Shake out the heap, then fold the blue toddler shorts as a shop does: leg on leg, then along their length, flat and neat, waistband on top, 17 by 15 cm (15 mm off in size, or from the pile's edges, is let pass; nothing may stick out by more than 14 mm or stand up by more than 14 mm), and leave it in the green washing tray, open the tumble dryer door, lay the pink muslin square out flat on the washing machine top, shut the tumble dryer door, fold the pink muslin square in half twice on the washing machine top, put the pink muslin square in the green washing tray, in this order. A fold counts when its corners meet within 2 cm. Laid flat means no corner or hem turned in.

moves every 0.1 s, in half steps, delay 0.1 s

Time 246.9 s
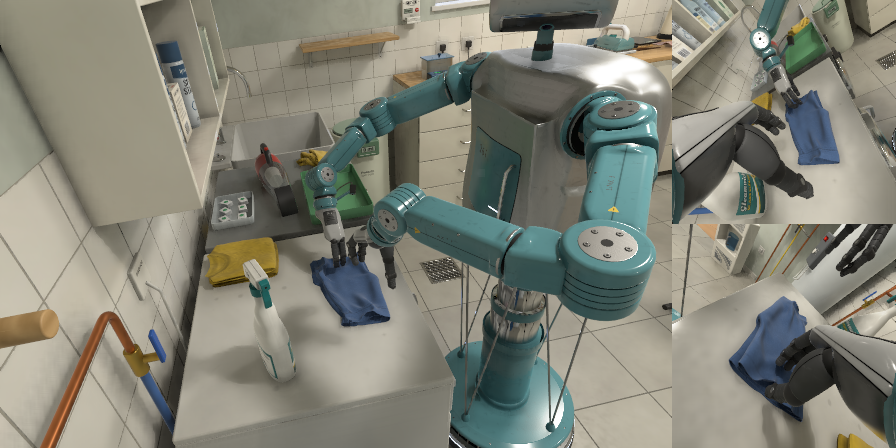C532 R483668475499600500513500401041t515518624i522573625m504575625e520599550 L504635416500600500556500417091t515506624i521401625m505400626e568585346

R501482496i499502500
R501484496
R500490498
hold
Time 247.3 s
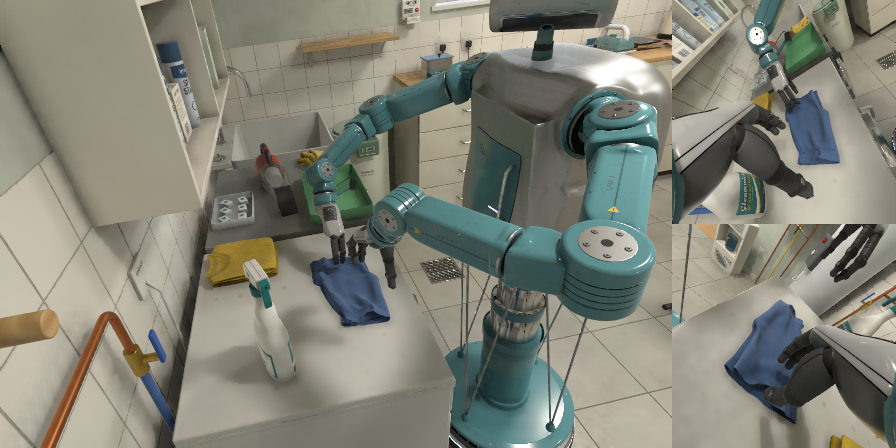C532 R483665474499600500513500401043t515518625i521575625m504575625e520598551 L504635416500600500556500417091t515506624i521401625m505400626e568585346

hold
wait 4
R501498496t500506499i500496500m500496500 L500502502t500495500i500506500m500504500
R503494490 L502506502498502502500
R502488484t500506500i500496501m500496501 L505510503499506504500t500495500i500505500m500504500
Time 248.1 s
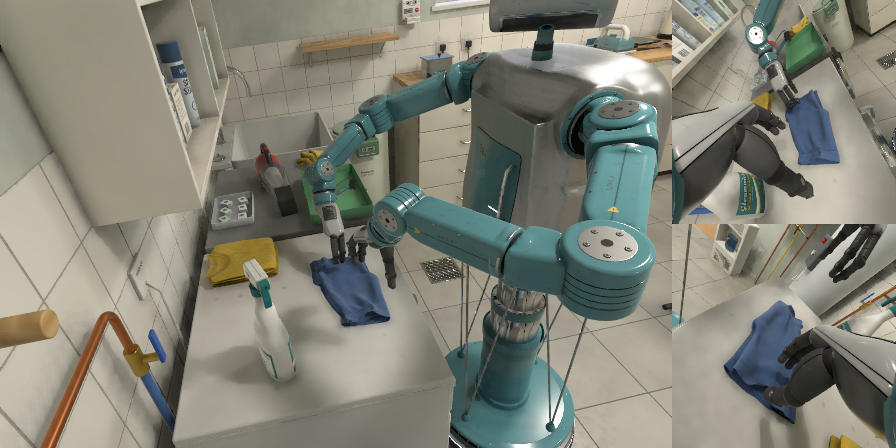C532 R483665474500600500513500401038t515520624i521574625m504574625e519597550 L504635417500600500556500417085t515504625i521404625m505402626e568585346

R503484479i500496500m500496500 L505512505499508504500t500496500i500505500m500504500
R502482473500502500500t500503500i500495500m500496500 L505514509497508506500t500495500i500506500m500504500
R504482469t500504500i500494500m500495500 L505516509495510509500m500504500
R504482467t500504500i500495500m500495500 L507518509495510509500t500496500i500505500m500505500
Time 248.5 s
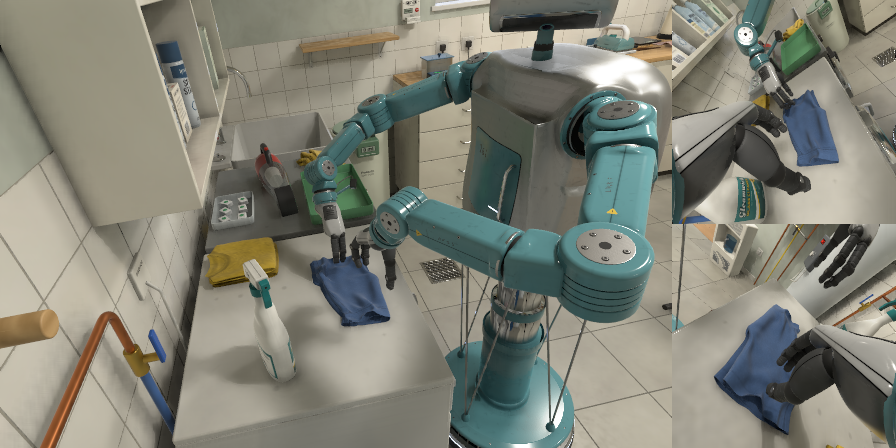C532 R484661469500600500512500401029t515525624i521568625m504569625e518596547 L505638418496600498551500414074t515498624i521411625m505407626e568587347

R506484467t500504500i500495500m500495500e491488479 L507518509497510508500t500496500i500505500m499505500
R503486465500502500500t500504500i500494500m500495500e491488477 L507520509497512508500t500495500i500505500m499505500
R505486465t500504500i500494500m500495500e493490477 L505520507495512509500i500505500m500505500
R505488465t500504500i500494500m500495500e493494477 L507520507495512509500t500496500i500505500m500505500
